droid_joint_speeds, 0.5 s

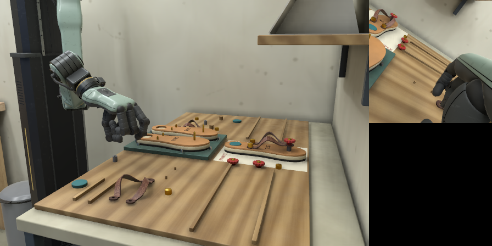R joints 34 5 114 36 -82 -39, 567 -155 80, 23 9 -97, 95 20 24, 27, tips 22 24 129, 22 88 130, 8 52 90, -13 48 80. Torso joints 667. Base. Camera 1212 -689 343, -63 74 -25, 76 65 0

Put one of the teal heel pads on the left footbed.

[0.00, 0.06, -0.01, -0.50, 0.04, 0.65, 0.81, 0.001, 0.003, 0.000, 0.000, -0.008, -0.001, 0.000, 0.000, -0.002, 0.000, 0.000, 0.000, 0.000, 0.000, 0.000, 0.000]
